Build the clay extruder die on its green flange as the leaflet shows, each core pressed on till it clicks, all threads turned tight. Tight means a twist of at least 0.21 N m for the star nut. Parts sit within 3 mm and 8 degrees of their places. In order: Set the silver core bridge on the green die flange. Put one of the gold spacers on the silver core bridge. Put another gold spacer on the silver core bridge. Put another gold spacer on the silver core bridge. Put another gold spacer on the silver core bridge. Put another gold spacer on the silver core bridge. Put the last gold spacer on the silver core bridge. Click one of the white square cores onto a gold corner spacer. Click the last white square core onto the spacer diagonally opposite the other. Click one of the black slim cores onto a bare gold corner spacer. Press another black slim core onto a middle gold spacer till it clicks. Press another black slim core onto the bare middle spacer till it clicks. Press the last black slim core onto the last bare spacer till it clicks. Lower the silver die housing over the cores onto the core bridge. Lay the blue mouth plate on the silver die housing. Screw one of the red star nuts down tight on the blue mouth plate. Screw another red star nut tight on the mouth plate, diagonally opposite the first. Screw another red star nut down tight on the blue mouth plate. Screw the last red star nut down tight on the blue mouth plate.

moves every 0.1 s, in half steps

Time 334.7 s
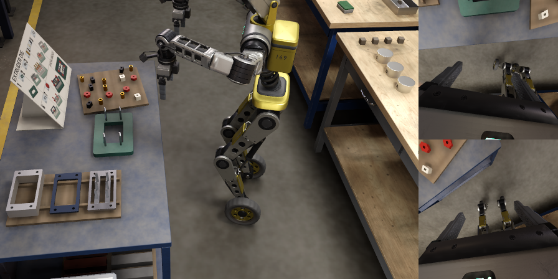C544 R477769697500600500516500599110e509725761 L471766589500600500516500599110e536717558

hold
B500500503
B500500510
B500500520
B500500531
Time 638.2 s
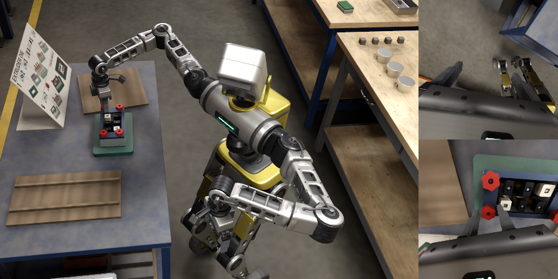C544 R404807603500600500553500415039e463741643 L519787441500600499461501592110e589740423

R500500500500378500500e503508503
R500500500498378501500
R499500498498378501500
R500500500500378500500
R500500500500378500500
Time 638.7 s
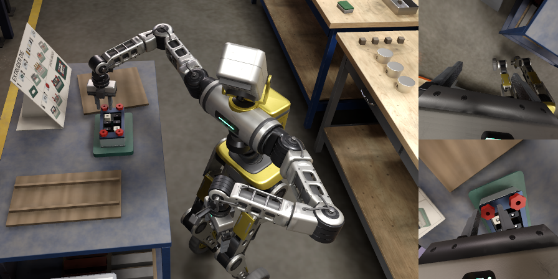C544 R404807603500600500599500511039e463741643 L519787441500600499461501592110e589740423

R500500500500378500500
R500500500500378500500e500504500
R500500500500378500500
R500500500500378500500
R500498500500386500500
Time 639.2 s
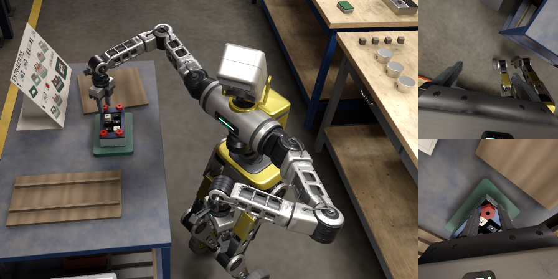C544 R404807603500600500533500594039e463742643 L519787441500600499461501592110e589740423

R500500500500428500500
R500500500500472500500
hold
hold
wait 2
R500502500
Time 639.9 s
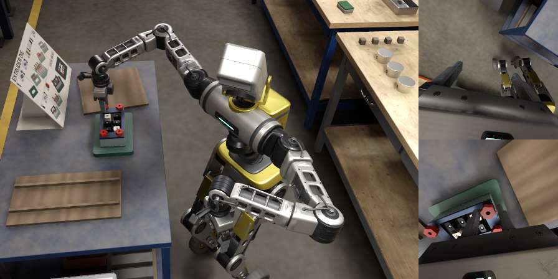C544 R404807603500600500501500600039e463741643 L519787441500600499461501592110e589740423

hold
hold
hold
R500500500500506500461
R500500500500516500500
R500500500500536500500e501508502
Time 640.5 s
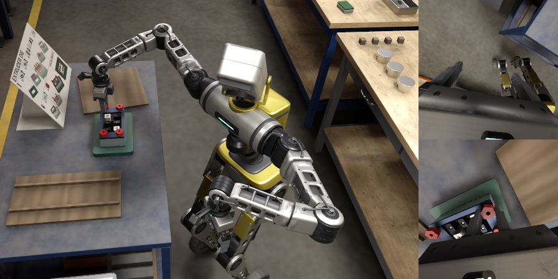C544 R404807603500600500504500600029e463741643 L519787441500600499461501592110e589740423

R501500502500560500500
R500500500500588500500
R501500502502606499500
R501500502500614500500
R501500502500616500500
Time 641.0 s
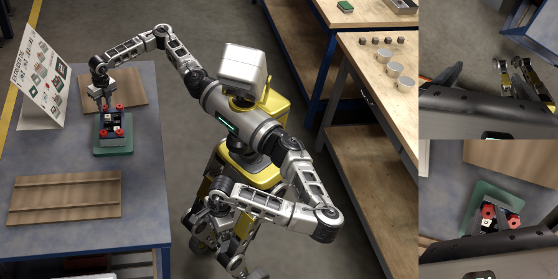C544 R404807603500600500576500564029e463741643 L519787441500600499461501592110e589740423

R501500502500616500500
R501500502500616500500e500504500
R501500502500616500500
R501500502499618498500
R501500502499618498500
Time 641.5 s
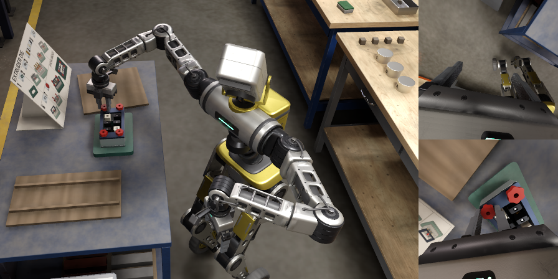C544 R404807603499600500597500474029e463741643 L519787441500600499461501592110e589740423

R502500501500616500500
R502500501500616500500e500500500
R502500501499616498500
R502500501499616498500
R502498501500616500500
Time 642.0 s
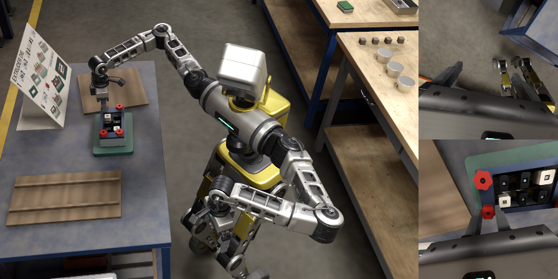C544 R404807603500600500524501403029e463741643 L519787441500600499461501592110e589740423

R502498501498616501500e502500501
R502498501498616501500
R502498501498616501500
R502498499498618501500
R502498499500618500500e502500501
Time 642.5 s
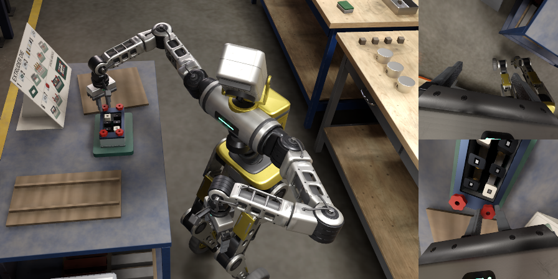C544 R404807603500600500419500441029e463740643 L519787441500600499461501592110e589740423

R502498499500612500500
R502498499500590500500
R502498499500568500500
R502498499500556500500
R502498499500554500500e503506503
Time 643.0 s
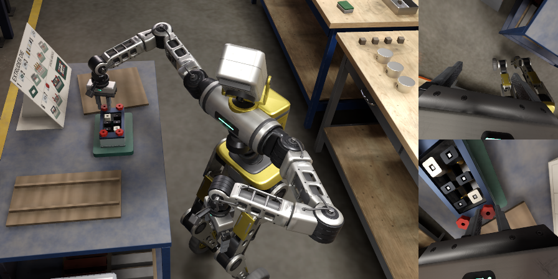C544 R404807603500600500401500514029e463740643 L519787441500600499461501592110e589740423

R502498499500556500500
R500498500501552502500
R500498500500534500500
hold
R500498500500506500500
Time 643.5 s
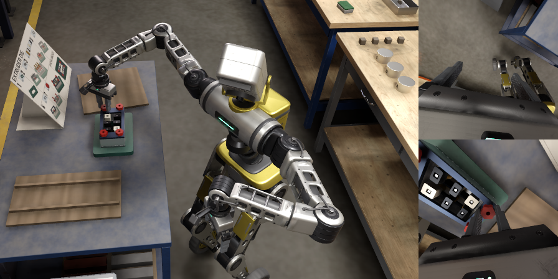C544 R404807603500600500411500545029e463741643 L519787441500600499461501592110e589740423

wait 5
R500496500
hold
hold
R500496500500502500513
hold
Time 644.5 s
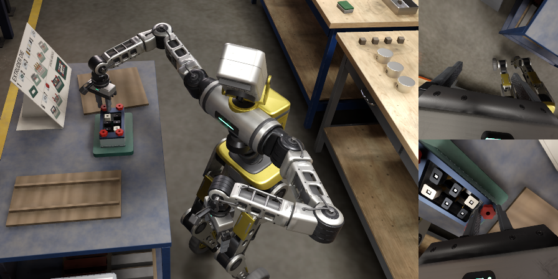C544 R404807603500600500411500546042e463741643 L519787441500600499461501592110e589740423

hold
hold
R502490499
R506468498500498500500
R518452489500492500500
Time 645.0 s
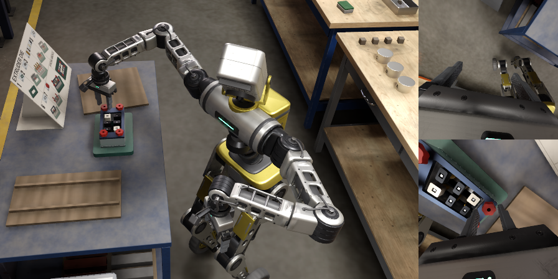C544 R404804603500600500411500546042e464740643 L519787441500600499461501592110e589740423

R539448475500484500500
R566452459500474500500
R587460447500464500500
R596466442500460500500e527496513
R594470443499462498500e517502510
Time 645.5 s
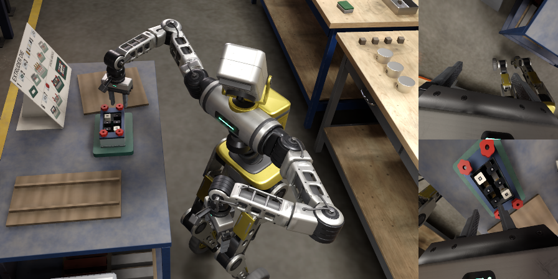C544 R425791590499600500402499519042e470738646 L519787441500600499461501592110e589740423

R582474451499466498500e507502504
R569480458499472498500e501504502
R551484467499478498500e494508500
R533490478499484498500
R519494486
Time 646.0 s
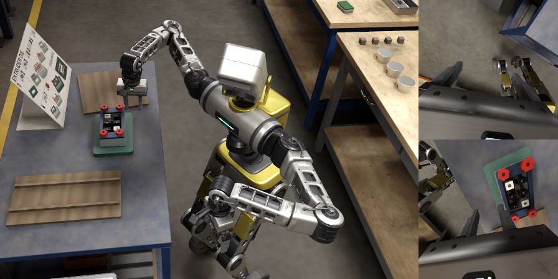C544 R439786581500600500400500498042e470739646 L519787441500600499461501592110e589740423

R509496493498496501500
R503498497
hold
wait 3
R500502500
hold
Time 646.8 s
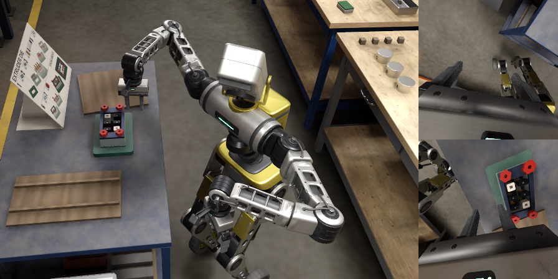C544 R440786581500600499400499497042e470739646 L519787441500600499461501592110e589740423

R500502500
hold
hold
hold
hold
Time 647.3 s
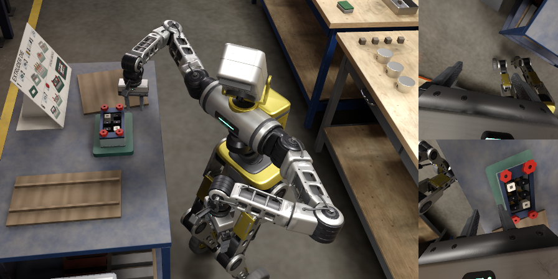C544 R440786581500600499400499497042e470739646 L519787441500600499461501592110e589740423

hold
hold
hold
hold
hold
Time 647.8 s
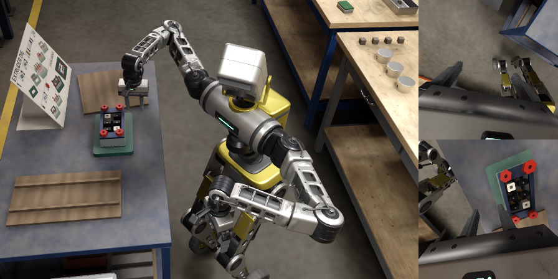C544 R440786581500600499400499497042e470739646 L519787441500600499461501592110e589740423

done
